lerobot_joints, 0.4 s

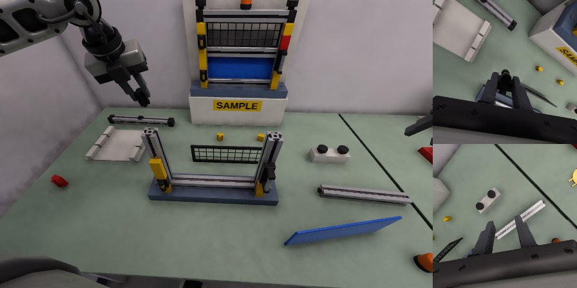R joints 108 71 -97 107 -96 79 56, 487 -341 243, 41 0 -91, -30 -95 -13, 37. L joints 106 69 -90 108 -91 87 71, 464 326 258, 32 -1 -95, 50 -85 18, 25. Torso joints 403. Base. Head 15 45. Camera 119 21 478, 68 18 -71, 26 -97 0
{"right_j1.pos": 108.4, "right_j2.pos": 70.5, "right_j3.pos": -97.3, "right_j4.pos": 107.3, "right_j5.pos": -95.9, "right_j6.pos": 78.5, "right_j7.pos": 56.5, "right_grip.pos": 34, "left_j1.pos": 106.0, "left_j2.pos": 69.2, "left_j3.pos": -90.0, "left_j4.pos": 108.2, "left_j5.pos": -91.4, "left_j6.pos": 87.3, "left_j7.pos": 71.1, "left_grip.pos": 22, "t1.pos": 402.7, "forward.pos": 0.0, "left.pos": 0.0, "turn_left.pos": 0.0, "pan.pos": 14.9, "tilt.pos": 45.0}

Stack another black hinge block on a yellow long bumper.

{"right_j1.pos": 108.4, "right_j2.pos": 70.5, "right_j3.pos": -97.2, "right_j4.pos": 107.2, "right_j5.pos": -95.8, "right_j6.pos": 78.6, "right_j7.pos": 56.5, "right_grip.pos": 34, "left_j1.pos": 109.5, "left_j2.pos": 67.2, "left_j3.pos": -90.2, "left_j4.pos": 108.8, "left_j5.pos": -85.3, "left_j6.pos": 93.5, "left_j7.pos": 39.1, "left_grip.pos": 0, "t1.pos": 401.9, "forward.pos": 0.1, "left.pos": 0.0, "turn_left.pos": 0.0, "pan.pos": 14.9, "tilt.pos": 45.0}
